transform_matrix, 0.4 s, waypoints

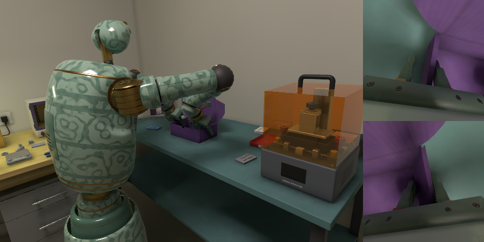R 571 -73 33, 57 8 -82, 15 -99 1, 36. L 544 135 39, 57 10 -82, 16 -99 -1, 36. Base. Camera -166 -934 435, 53 80 -28, 82 -57 -7
right matrix: 0.808 0.150 0.570 0.571 0.127 -0.989 0.079 -0.073 0.575 0.008 -0.818 0.033; gripper: 0.036
left matrix: 0.808 0.155 0.569 0.544 0.120 -0.988 0.098 0.135 0.577 -0.011 -0.816 0.039; gripper: 0.036
base: 0.000 0.000 0.000

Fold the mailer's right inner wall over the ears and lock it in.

right matrix: 0.808 0.149 0.570 0.570 0.129 -0.989 0.077 -0.070 0.575 0.011 -0.818 0.032; gripper: 0.016
left matrix: 0.808 0.155 0.569 0.544 0.120 -0.988 0.098 0.135 0.577 -0.011 -0.817 0.039
